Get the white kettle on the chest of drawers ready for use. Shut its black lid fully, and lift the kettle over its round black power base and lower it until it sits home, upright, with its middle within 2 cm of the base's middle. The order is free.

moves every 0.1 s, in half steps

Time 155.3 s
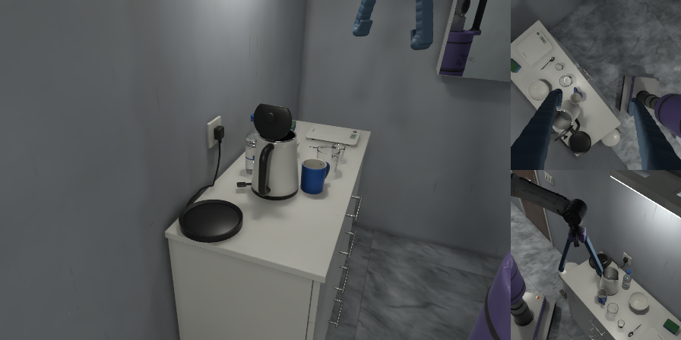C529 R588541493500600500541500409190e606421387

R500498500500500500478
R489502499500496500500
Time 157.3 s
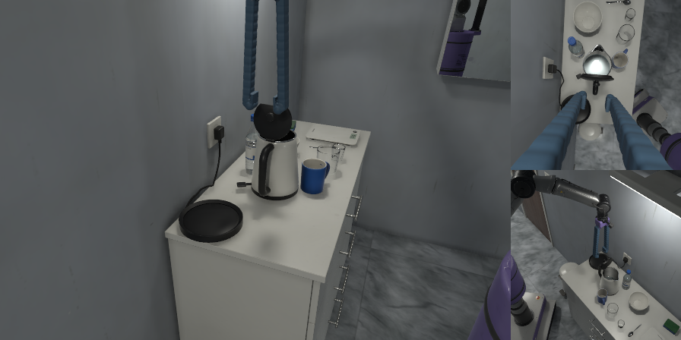C529 R511582486501600500592499461055e566439401

hold
R500498500501500503500
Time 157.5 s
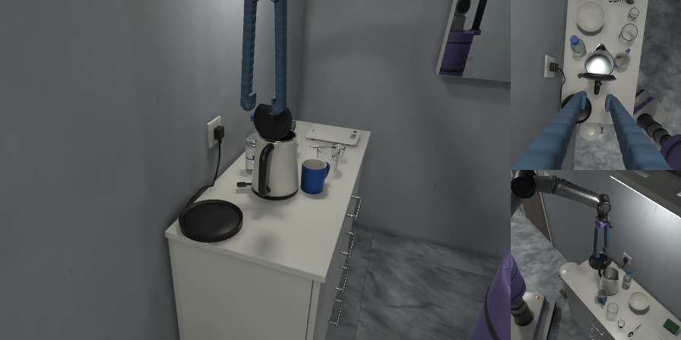C529 R511582486501600500593499462055e566439402

hold
R501498498
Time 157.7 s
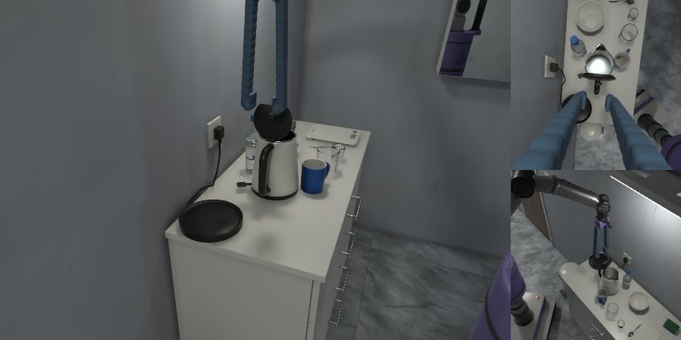C529 R511582486500600500592500462055e566439401

hold
R501502503
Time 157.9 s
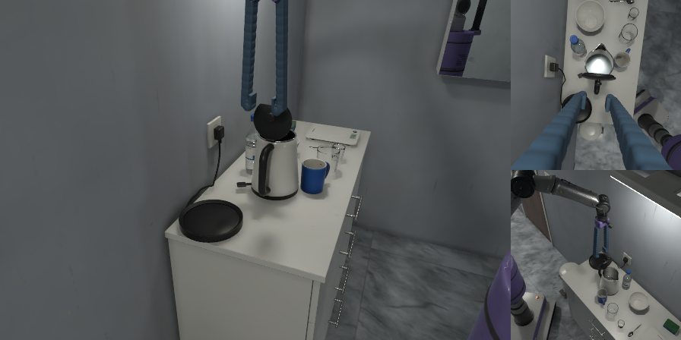C529 R511582485500600500592500462055e567439401

R504514509
R509530517500498500500
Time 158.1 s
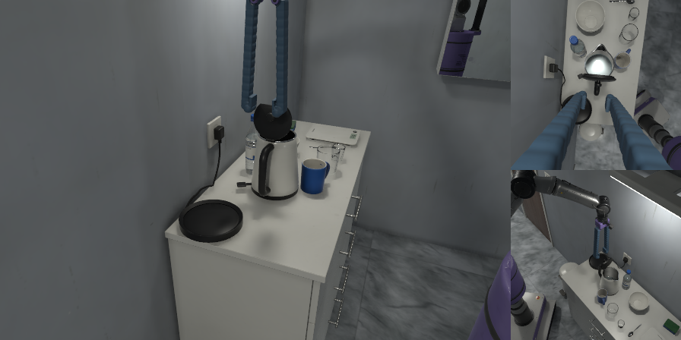C529 R511585487500600500593500462055e566439402

R514544528
R519548540
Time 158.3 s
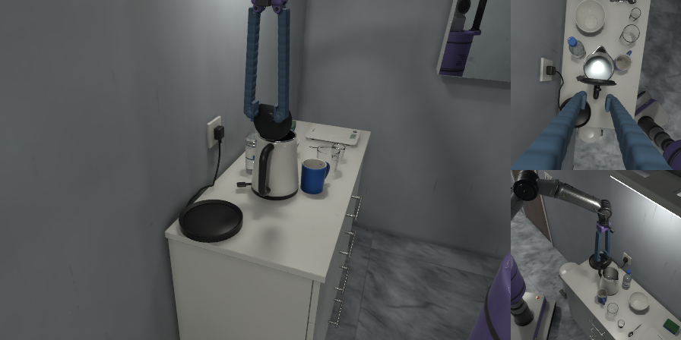C529 R513590490500600499593500463055e566442405

R522538554
R526526563502500501540
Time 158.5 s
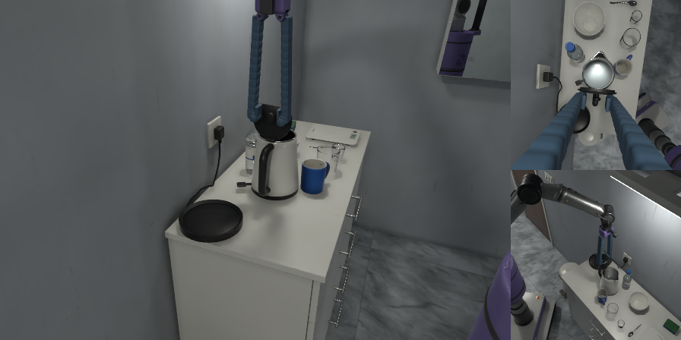C529 R516594497500600499593499463055e566446410

R525524562502500501540
R522528554503500499540
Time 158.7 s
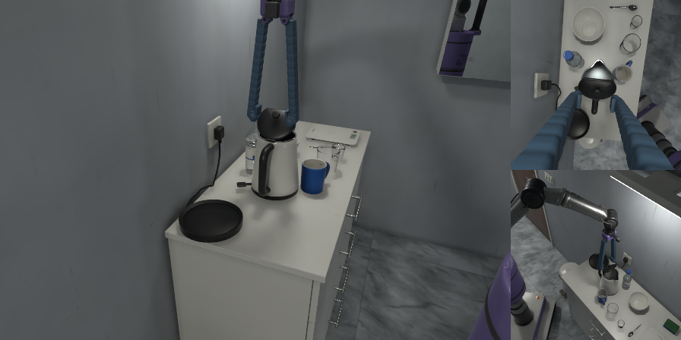C529 R519597503500600499593500463095e567450415

R513530537503500499540
R508524518503500499540
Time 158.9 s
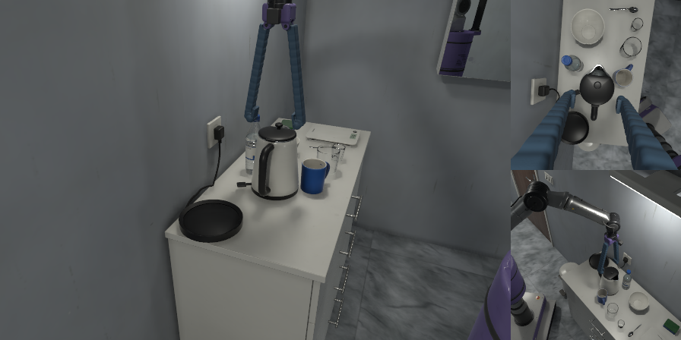C529 R520601507500600499593499463132e567453419

R504512509503500499540
R503502504502500501534
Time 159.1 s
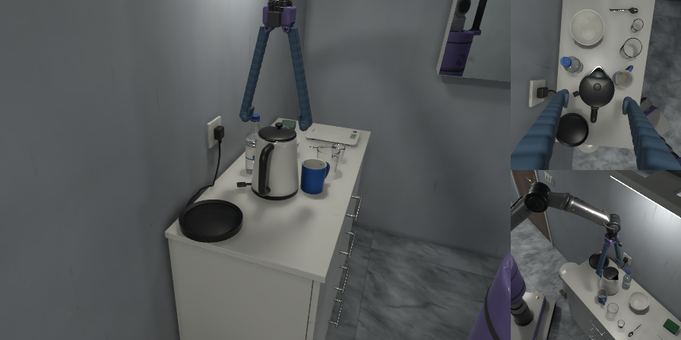C529 R520602507500600499593499463170e566454420

hold
hold
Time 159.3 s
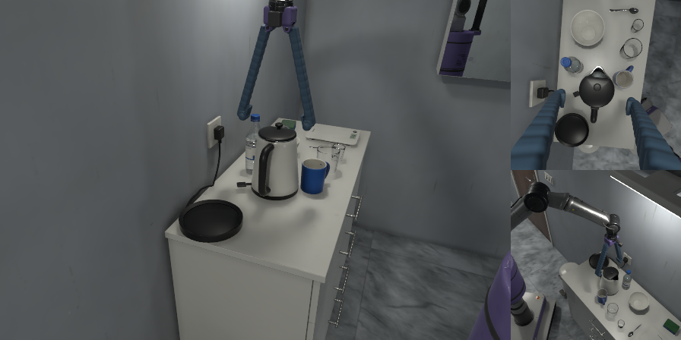C529 R520602508500600500593500463174e567454420

hold
hold
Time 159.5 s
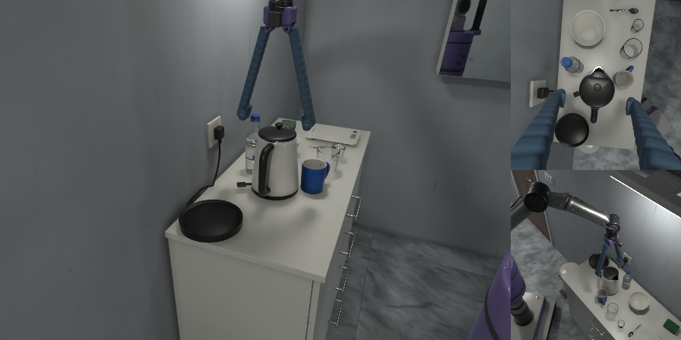C529 R520602508500600500593500463174e567454420

hold
hold
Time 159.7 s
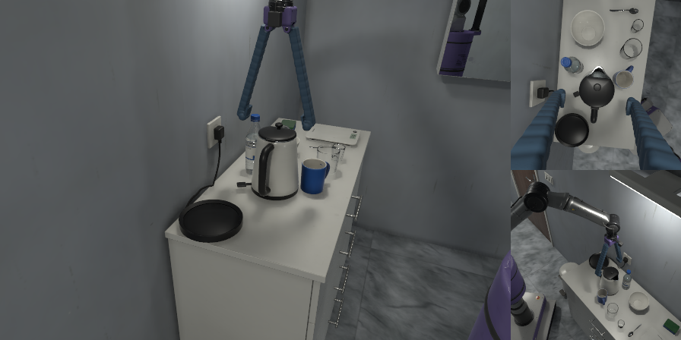C529 R520602508500600500593500463174e567454420

hold
R501496498
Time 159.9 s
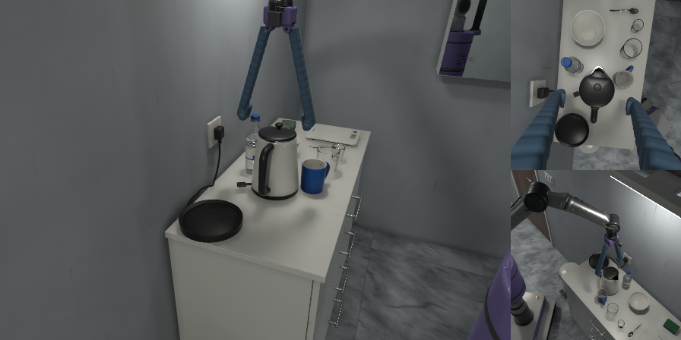C529 R520602508500600500593500463174e567454420

hold
hold
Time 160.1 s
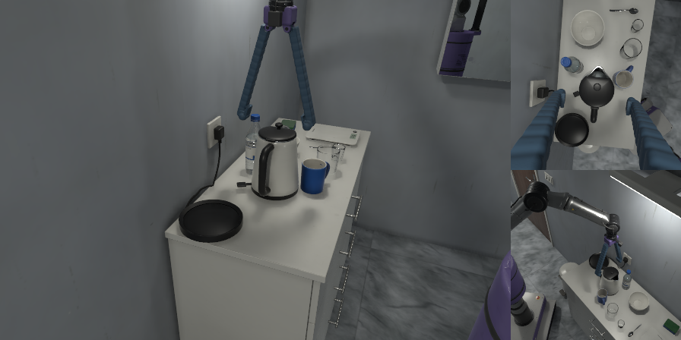C529 R520602507500600500593500463174e567454420

hold
R501516503
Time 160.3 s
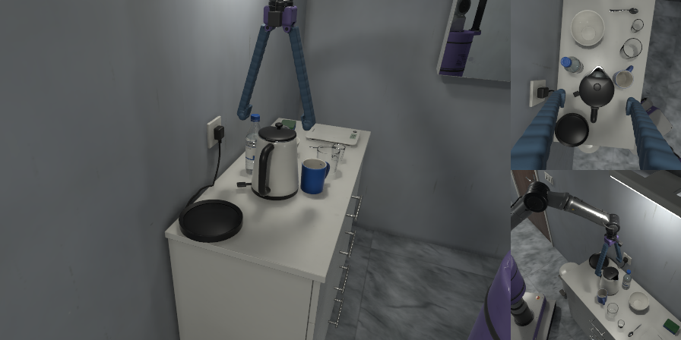C529 R520602507500600500593500463174e567454420

R501538503500498500500
R501566503
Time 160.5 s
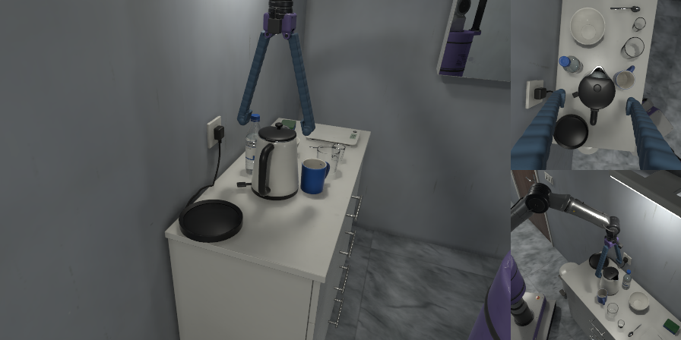C529 R520608508500600499593500464174e566456421

R501582503
R502590501
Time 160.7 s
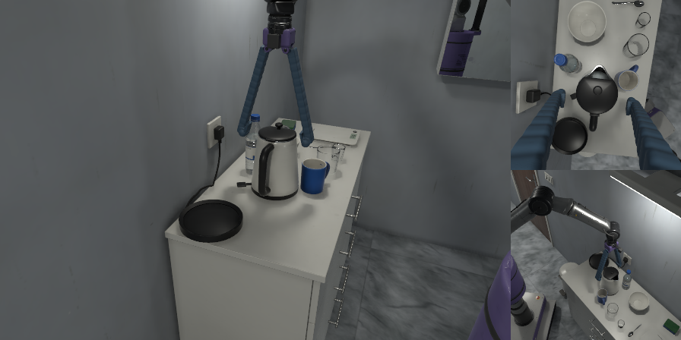C529 R520618508500600499593499464174e565459424

R502592501
R501588498
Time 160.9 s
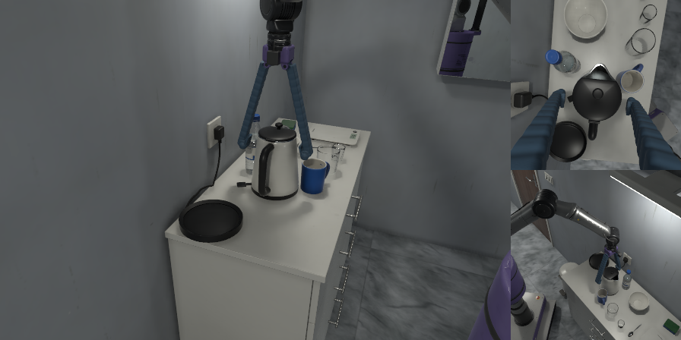C529 R521628508500600499593499464174e563464427

R500580500
R500562500
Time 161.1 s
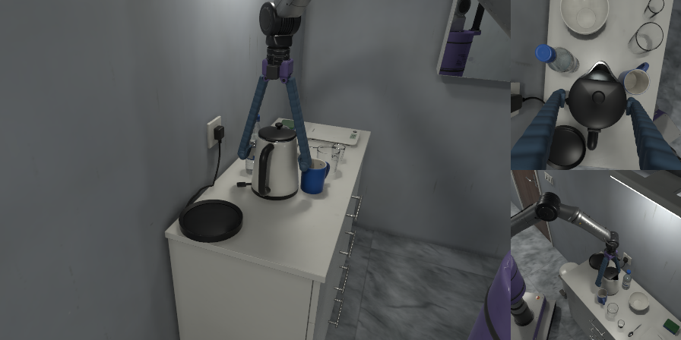C529 R520637508500600499593499464174e562469430

R500540500
R501520498
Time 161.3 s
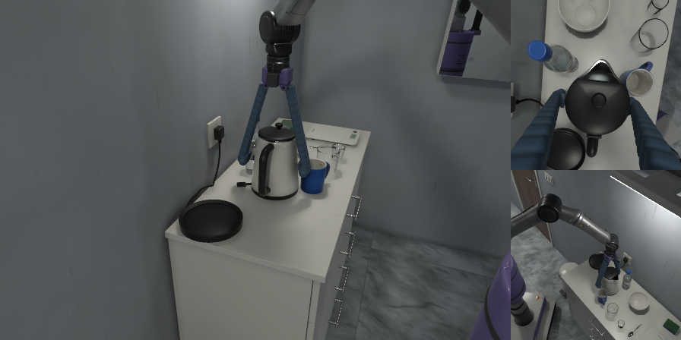C529 R520641508500600499593500464174e561471431

R500508500
hold
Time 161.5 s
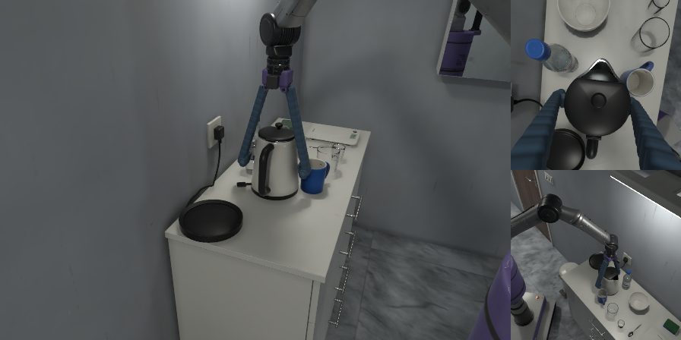C529 R520642508500600499593500464174e561471432

R502498501
R502498501500500500460
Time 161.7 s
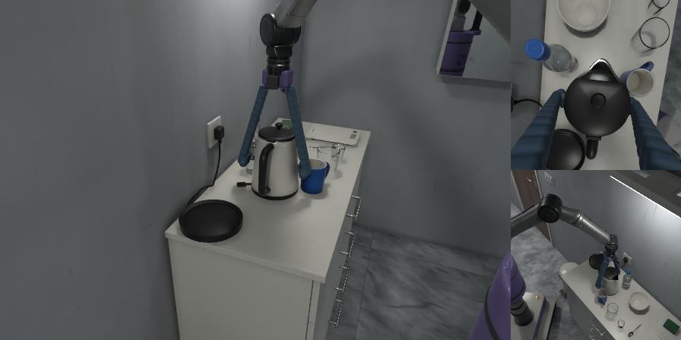C529 R521642508500600500593500464174e561471432

R500498500500500500460
R500498500500500500460
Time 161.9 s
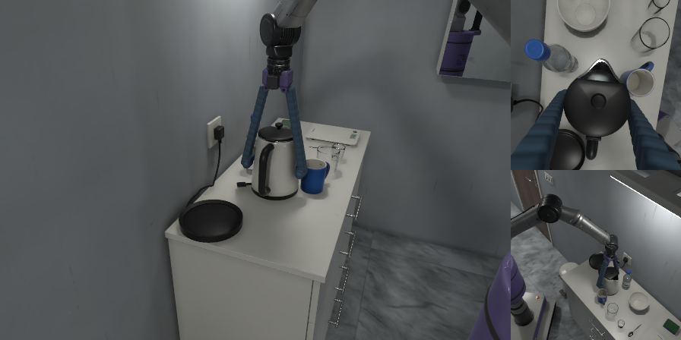C529 R520642508500600499593500464141e561471432

R500496500500500500462
hold
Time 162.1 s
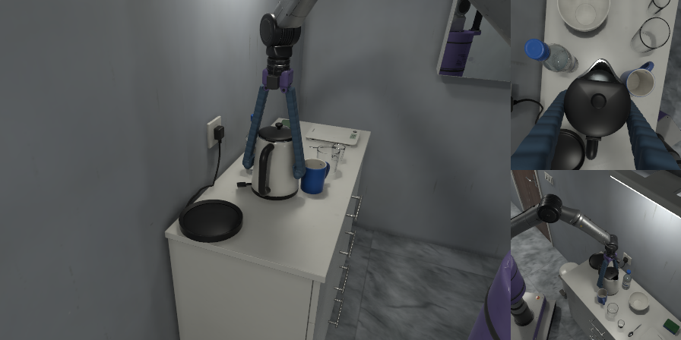C529 R520642508500600499593500464140e561471432

hold
hold
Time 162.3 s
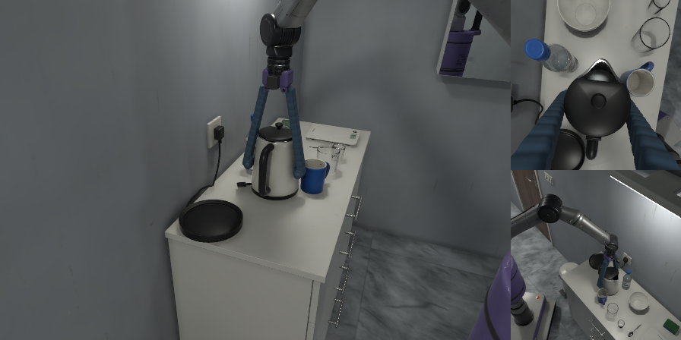C529 R521642508500600499593500464140e561471432

hold
R500482500500496500500
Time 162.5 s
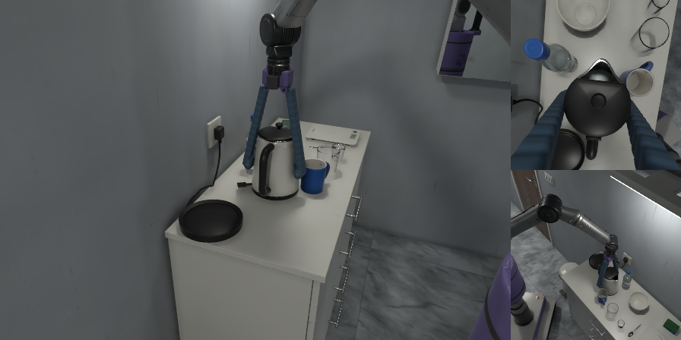C529 R521642508500600500593500464140e561472432

R497466501502490501500
R497444498500486500500
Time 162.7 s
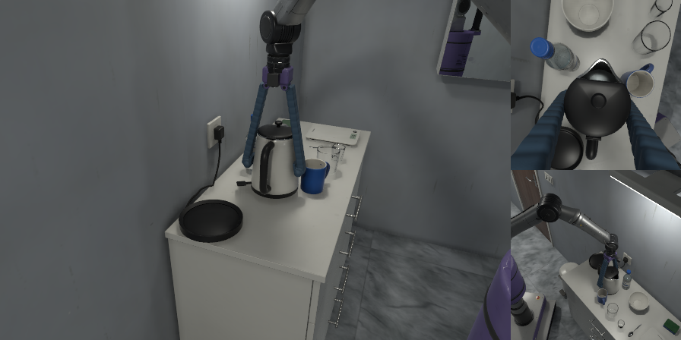C529 R520639508500600499595500469140e561470431

R494428494502482501500
R483430481502480501500
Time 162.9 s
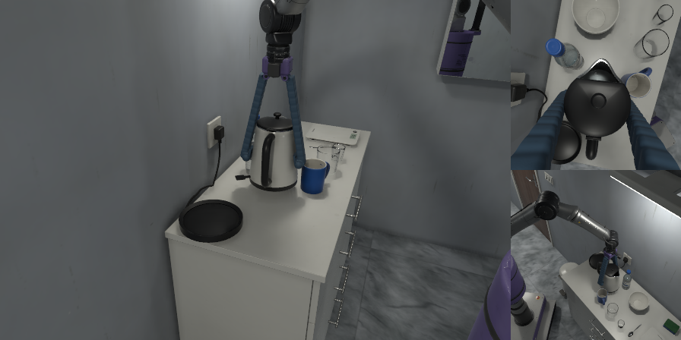C529 R519632507499600500597501476140e562467429

R472448464501480498500
R458470449501482498500
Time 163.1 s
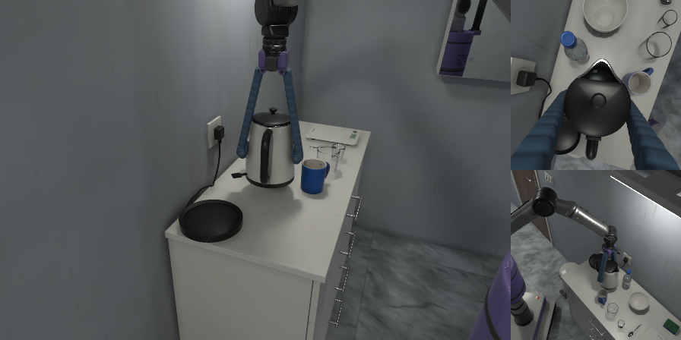C529 R516628502500600500599500484140e561463425

R444486436500480500500
R442488428500480500500
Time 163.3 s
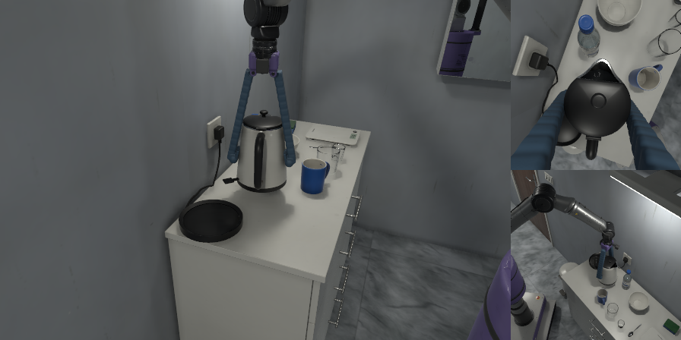C529 R509628495500600500600500491140e557461421

R440488427498482499500
R438488426497480501500
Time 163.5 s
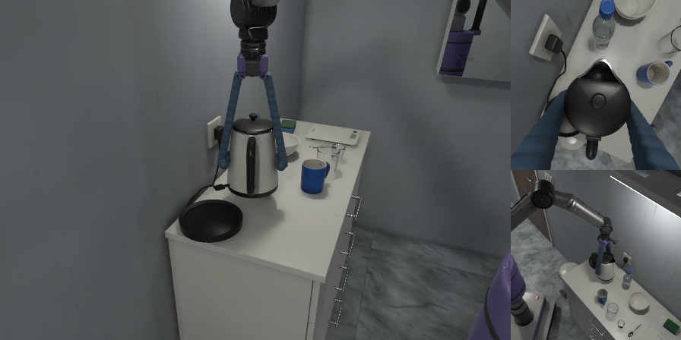C529 R502628487501600500600499499140e553459416

R437488428499480502500
R440488427499480502500
